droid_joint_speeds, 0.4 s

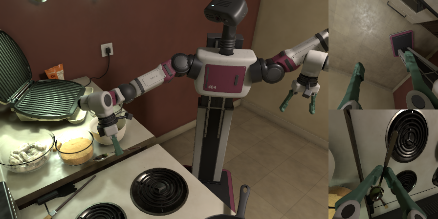R joints 42 58 59 -115 107 -127, 498 -403 123, 14 26 -96, 87 43 24, 6. L joints 6 130 126 -53 72 -151, 271 287 234, 0 0 -100, 0 -100 0, 100. Torso joints 735. Camera 1183 -135 775, -83 -11 -54, -14 99 1

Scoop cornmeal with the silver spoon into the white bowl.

[0.03, 0.20, -0.16, 0.26, -0.08, 0.25, 1.00, 0.00, 0.00, 0.00, 0.00, 0.00, 0.00, 0.00, 0.000]
